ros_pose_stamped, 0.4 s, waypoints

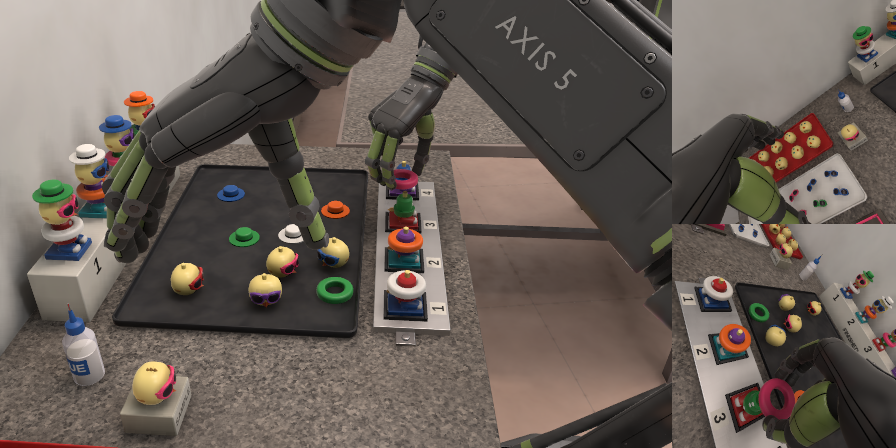R 363 -176 95, 0 0 -100, 76 65 -1, 42, tips 15 18 124, 24 74 126, 6 75 126, -10 40 57, -21 40 52. L 498 308 302, 0 0 -100, -100 0 0, 96, tips 15 12 123, 21 -106 124, 4 -106 125, -13 -107 122, -28 -104 102. Base. Camera 398 653 530, 7 -84 -54, -100 -8 0
right_pose: {position: {x: 0.3632, y: -0.1759, z: 0.0950}, orientation: {x: -0.417, y: -0.909, z: 0.003, w: 0.000}}
right_gripper: {position: 0.0418}
right_thumb: {thumb_x: 0.0153, thumb_y: 0.0179, thumb_z: 0.1241}
right_index: {index_x: 0.0237, index_y: 0.0744, index_z: 0.1255}
right_middle: {middle_x: 0.0061, middle_y: 0.0751, middle_z: 0.1255}
right_ring: {ring_x: -0.0095, ring_y: 0.0405, ring_z: 0.0572}
right_little: {little_x: -0.0214, little_y: 0.0401, little_z: 0.0516}
left_pose: {position: {x: 0.4984, y: 0.3079, z: 0.3021}, orientation: {x: 0.707, y: -0.707, z: -0.001, w: 0.001}}
left_gripper: {position: 0.0960}
left_thumb: {thumb_x: 0.0150, thumb_y: 0.0120, thumb_z: 0.1231}
left_index: {index_x: 0.0211, index_y: -0.1056, index_z: 0.1242}
left_middle: {middle_x: 0.0040, middle_y: -0.1062, middle_z: 0.1253}
left_ring: {ring_x: -0.0126, ring_y: -0.1069, ring_z: 0.1215}
left_little: {little_x: -0.0281, little_y: -0.1044, little_z: 0.1022}
base: {forward: 0.0000, left: 0.0000, turn_left: 0.000}

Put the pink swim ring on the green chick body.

right_pose: {position: {x: 0.3586, y: -0.1707, z: 0.0948}, orientation: {x: -0.420, y: -0.908, z: 0.001, w: 0.005}}
right_gripper: {position: 0.0271}
right_thumb: {thumb_x: 0.0159, thumb_y: 0.0293, thumb_z: 0.1224}
right_index: {index_x: 0.0235, index_y: 0.0690, index_z: 0.1250}
right_middle: {middle_x: 0.0061, middle_y: 0.0686, middle_z: 0.1241}
right_ring: {ring_x: -0.0105, ring_y: 0.0415, ring_z: 0.0562}
right_little: {little_x: -0.0214, little_y: 0.0411, little_z: 0.0506}
left_pose: {position: {x: 0.4982, y: 0.3076, z: 0.3022}, orientation: {x: 0.707, y: -0.707, z: -0.001, w: 0.001}}
base: {forward: 0.0000, left: -0.0001, turn_left: 0.000}
